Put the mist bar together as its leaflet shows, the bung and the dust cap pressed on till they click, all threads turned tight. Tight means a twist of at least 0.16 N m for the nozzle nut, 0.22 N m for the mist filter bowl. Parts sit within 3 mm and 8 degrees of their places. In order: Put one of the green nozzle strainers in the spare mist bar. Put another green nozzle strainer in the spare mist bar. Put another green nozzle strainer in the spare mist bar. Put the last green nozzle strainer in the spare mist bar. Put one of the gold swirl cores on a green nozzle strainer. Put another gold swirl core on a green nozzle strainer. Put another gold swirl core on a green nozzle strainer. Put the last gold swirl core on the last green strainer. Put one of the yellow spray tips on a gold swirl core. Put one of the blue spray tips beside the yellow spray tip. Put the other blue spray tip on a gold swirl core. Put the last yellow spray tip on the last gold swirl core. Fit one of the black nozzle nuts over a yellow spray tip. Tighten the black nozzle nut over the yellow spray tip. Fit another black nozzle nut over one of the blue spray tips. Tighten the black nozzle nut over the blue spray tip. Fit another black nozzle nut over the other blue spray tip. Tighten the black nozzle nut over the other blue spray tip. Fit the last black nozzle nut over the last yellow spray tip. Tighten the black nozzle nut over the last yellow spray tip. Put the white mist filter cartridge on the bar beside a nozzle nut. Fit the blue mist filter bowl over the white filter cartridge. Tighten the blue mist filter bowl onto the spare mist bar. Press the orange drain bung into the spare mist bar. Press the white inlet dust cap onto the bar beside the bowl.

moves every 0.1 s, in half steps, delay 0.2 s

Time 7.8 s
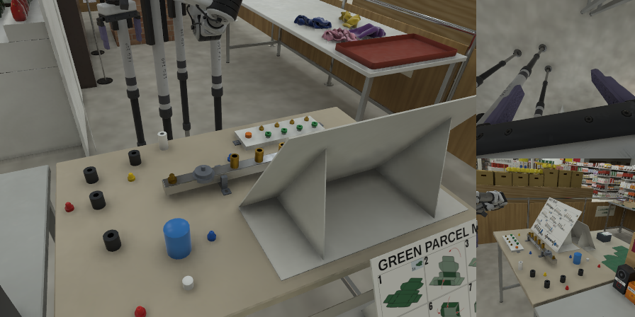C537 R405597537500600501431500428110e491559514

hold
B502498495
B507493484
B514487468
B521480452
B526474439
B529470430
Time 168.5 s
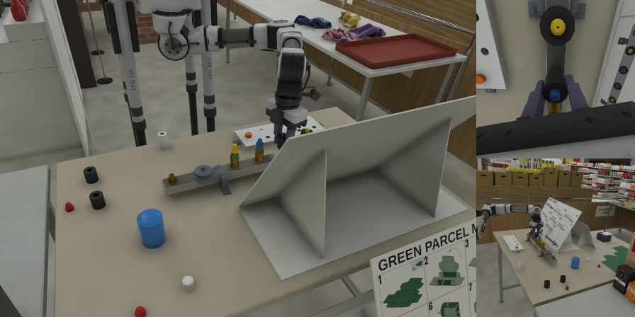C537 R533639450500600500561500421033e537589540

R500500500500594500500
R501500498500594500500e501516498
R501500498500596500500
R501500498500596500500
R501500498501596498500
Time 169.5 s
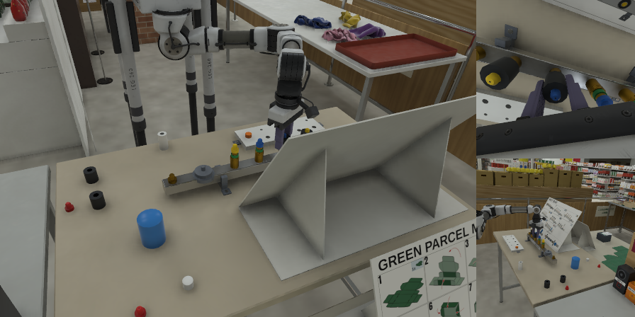C537 R533639450500600500430499429033e537592541

hold
hold
R500500500500500500500
hold
hold
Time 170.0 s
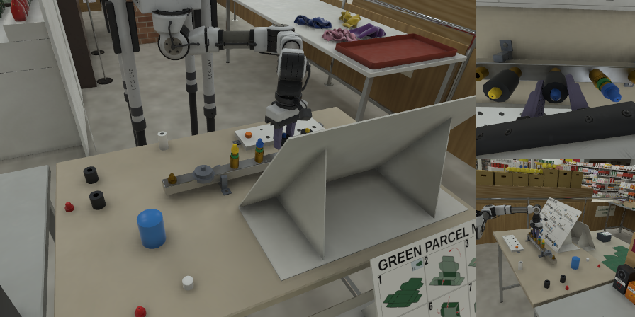C537 R533639450499600499421499439033e537592541

hold
R500500497500500500515
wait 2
R500500500
hold
R500488500501496498500
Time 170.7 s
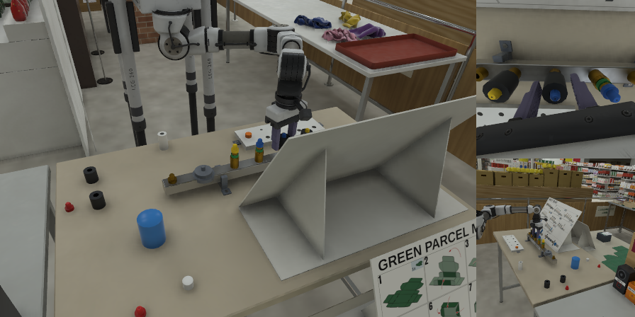C537 R533639450499600499421499439048e537592541

R500472497501488498500
R498440496500476500500
R493416496500462500500e492440493
R463418494500452500500e488422492
R426440492500448500503e486430488
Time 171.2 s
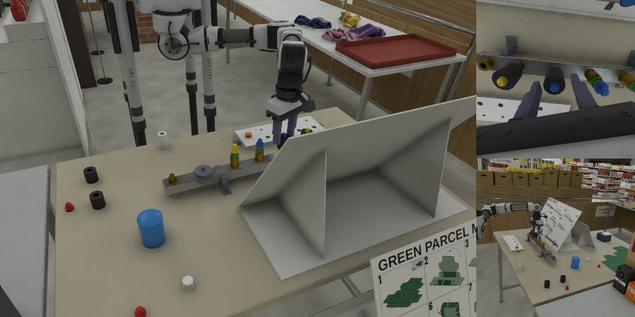C537 R532626449500600500434500425048e536585539

R397474488500448500500
R387500485500448500500
R381516485499448502500
R383518486499446502500
R383518486499446502500
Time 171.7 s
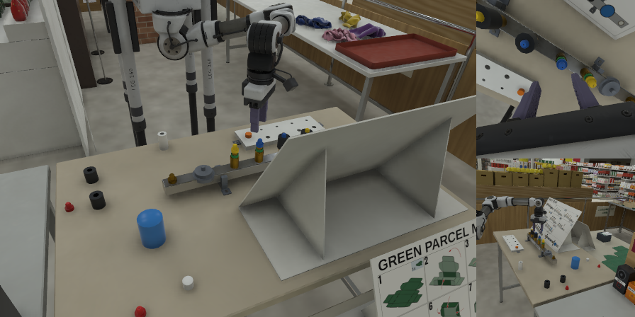C537 R509622447501600500470500405051e533574534

R384518485499446502500
R384518485499448502500
R384518485502448501500
R381518485500448500500
R381518485499446502500e468496423
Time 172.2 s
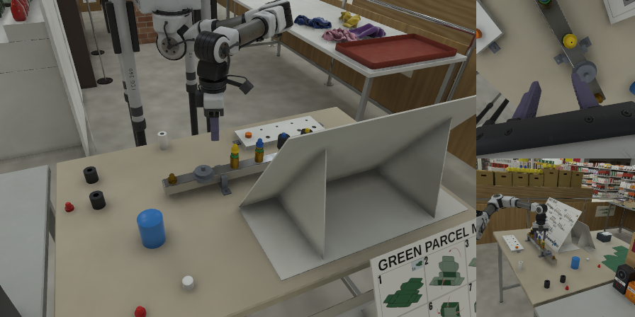C537 R480627443500600500515500401051e529569520

R383516486499446502500e468510420
R384516485499446502500
R384518485499448502500
R384518485499448502500e447510415
R384518485499446502500e442520414
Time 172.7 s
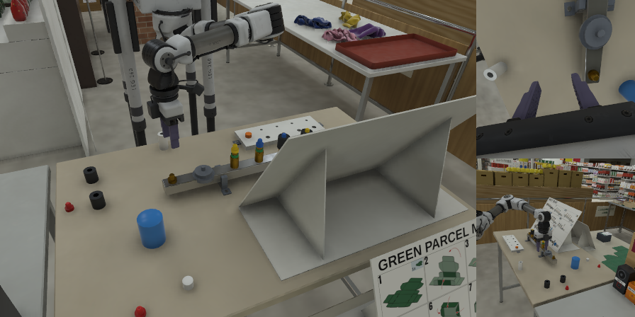C537 R450631440500600500558500418051e518567499

R384518485500446500500e432514416
R384518485500446500500e422492425
R383516486499448502500e415490430
R385520486499448502500
R387524485499448502500
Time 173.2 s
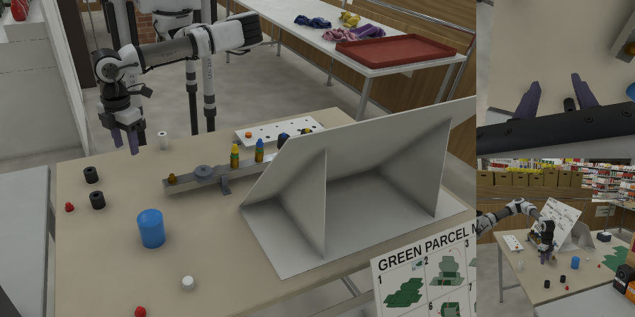C537 R418636436500600500590500457051e500568479

R404532486499452502500
R426540492499460502500
R457540495500474500500
R480532499500486500500
R496518499
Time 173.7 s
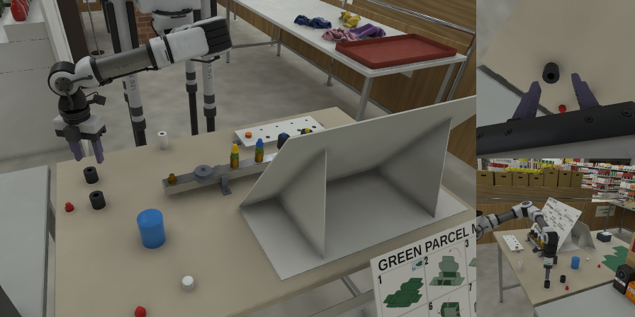C537 R399644434500600501599500488051e482570467

R500508500
hold
hold
R499514502
R500528503
R500544503
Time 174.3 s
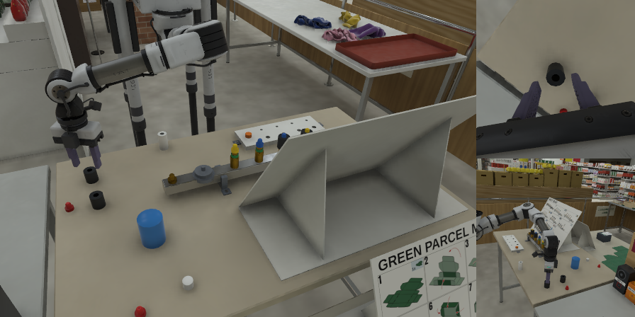C537 R399647433500600500599500490051e482571466

R500550500
R500542500
R500528500497500500473
R500512500
hold
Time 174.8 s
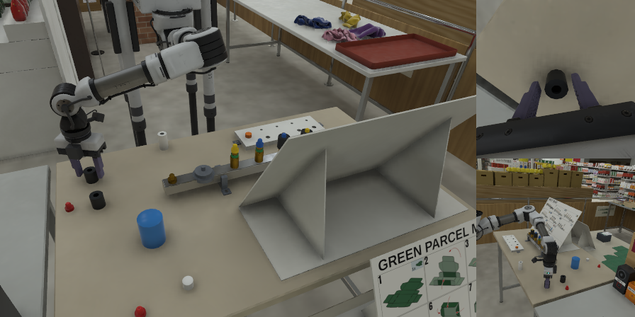C537 R399657434500600501599500490051e481576465

hold
hold
hold
R500498500
R500486500
R503470500500496500500
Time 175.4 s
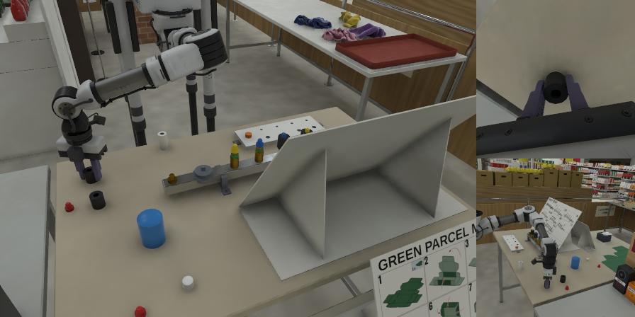C537 R398658434500600499599500490033e481576465

R513442500500478500500
R529422503500458500500
R556422506500442500500e553468537
R581436506502436501500e572486545
R601454508503434500500e586506550
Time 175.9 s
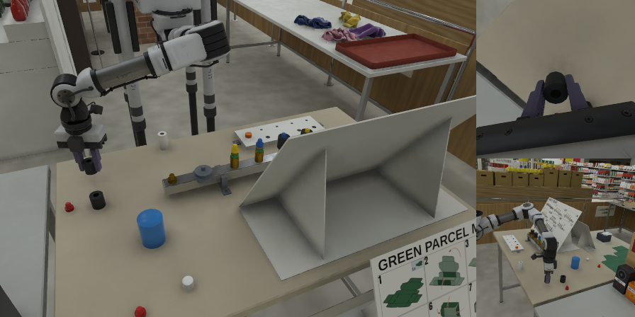C537 R404643434500600499599500515033e487568470

R608464509501434498500e587510556
R610472510501434498500
R610476510500434500500
R611474508500434500500e569496573
R611474508500434500500e568512571
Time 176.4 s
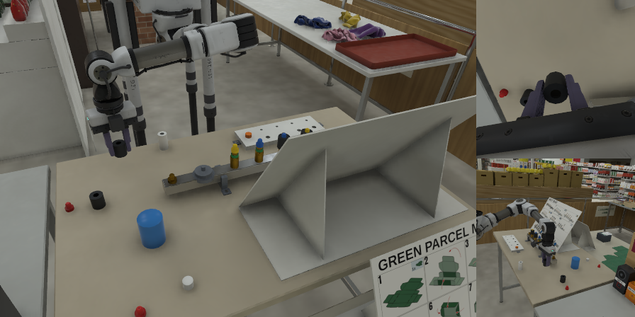C537 R428635436500600500579500562033e507568485

R611476508500434500500e560510572
R610476510501434498500
R610474510501434498500
R611474508500434500500
R611474508500434500500e538512569
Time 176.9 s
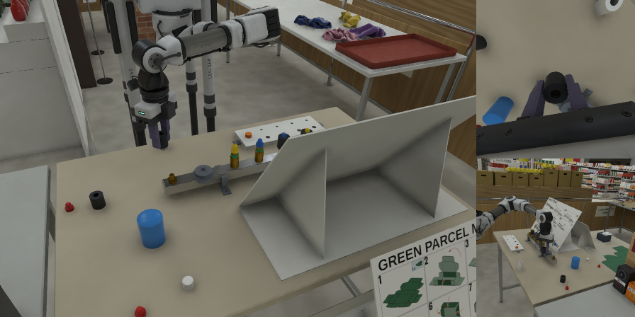C537 R458628438500600500526500597033e521567504

R611474508500434500500e533518563
R611476508500434500500e525506561
R610474510501434498500e516486561
R610474510501434498500
R611476508500436500500
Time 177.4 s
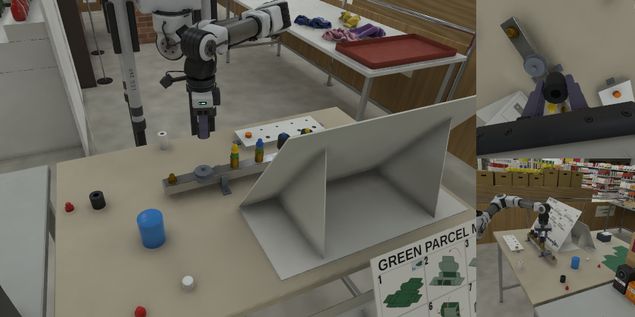C537 R484622440500600500474500597033e529567521

R611486508500436500500
R606500509500438500500
R583522508500444497500
R557540504500454497500
R527540502498472499500
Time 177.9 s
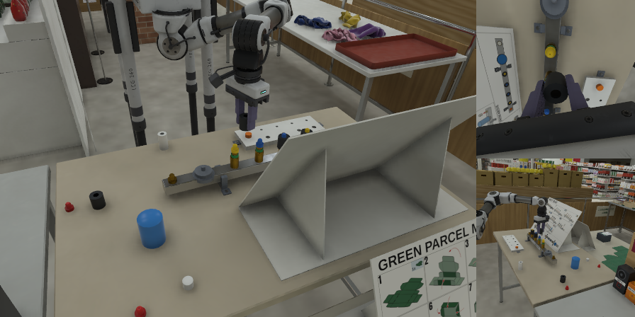C537 R512620443500600500424500565033e530565532

R510530501500488500500
R500516500
hold
R500500500500500500500
R500500500
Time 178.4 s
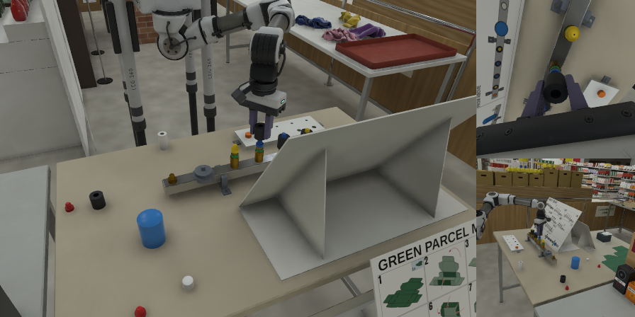C537 R516626443500600500416500555033e531567533

hold
R500502500
R501506498
R501510498
R501512498
R500512500
R500512500
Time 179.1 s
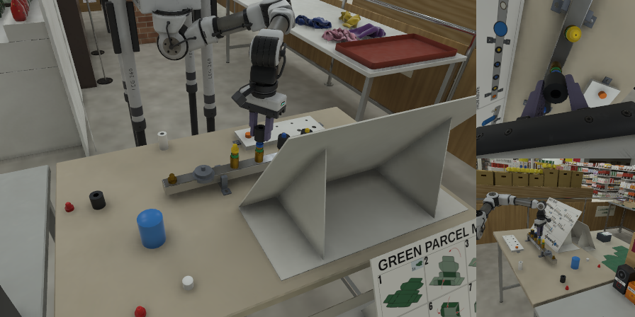C537 R516628443500600500416500555033e531568532

R500512500
R500512500
R500512500
R500512500
R500512500
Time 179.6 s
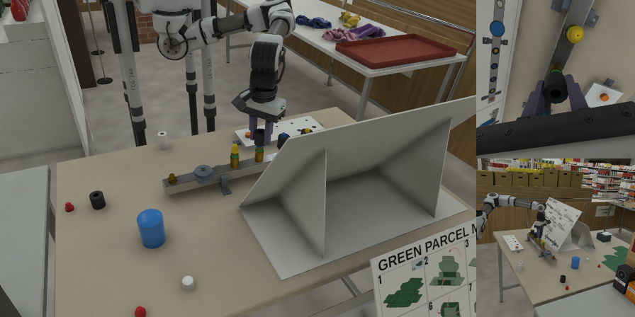C537 R516631443500600500416500555033e532569532

R499512502
R499512502
R500512500
R500512500
R500512500
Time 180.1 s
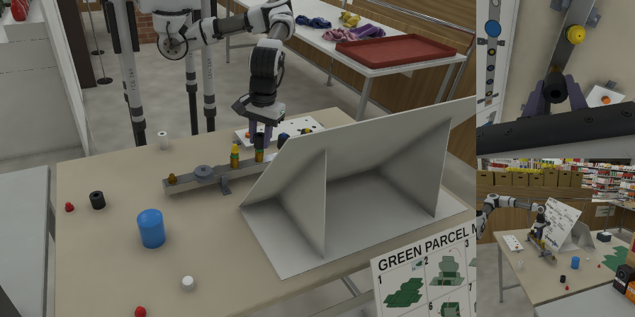C537 R516634443500600500416500555033e532570532

R500512500
R500512500
R500508500
R500504500
hold
